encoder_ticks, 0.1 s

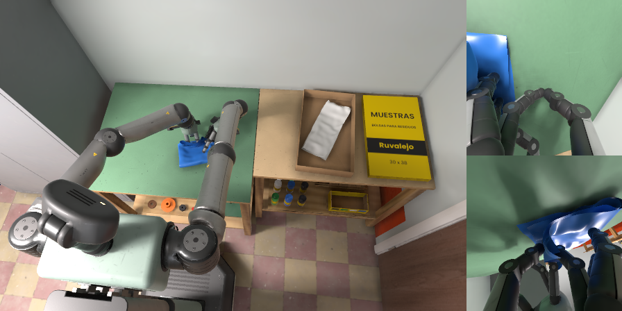R joints 75 6 -136 15 -34 85 -48, 644 -125 838, -31 66 -69, -95 -21 23, 0, tips 0 -8 146, 23 77 145, 0 9 149, -23 87 141. L joints 85 -13 -115 41 -63 -5 -18, 690 -44 842, 33 8 -94, 91 22 34, 0, tips 0 7 144, 23 -78 145, 0 -5 147, -23 -78 145. Torso joints 754. Base. Camera -48 -402 2150, 42 10 -90, 10 -99 -6
2905,2117,495,2220,1662,3013,1504,0,0,-8,146,23,77,145,0,9,149,-23,87,141,3010,1898,737,2509,1330,1993,1839,0,0,7,144,23,-78,145,0,-5,147,-23,-78,145,754,0,0,2048

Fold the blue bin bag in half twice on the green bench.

2895,2112,481,2201,1718,3033,1558,0,0,5,141,23,77,145,0,-12,139,-23,88,141,3009,1898,736,2510,1331,1990,1840,0,0,-1,141,23,-78,145,0,8,140,-23,-78,145,754,0,0,2048
